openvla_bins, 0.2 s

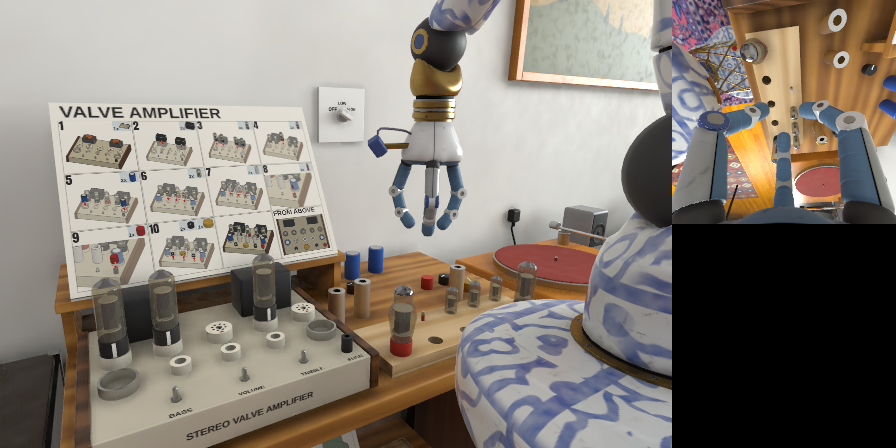R 137 -3 643, -1 97 25, 13 -24 96, 39, tips 0 -28 146, 24 14 146, -24 14 146. Base. Camera 1151, 1 -97 -25

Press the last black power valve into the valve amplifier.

162 131 139 128 196 147 71 128 128 128 128 128 128 128 128 128 128 128 128
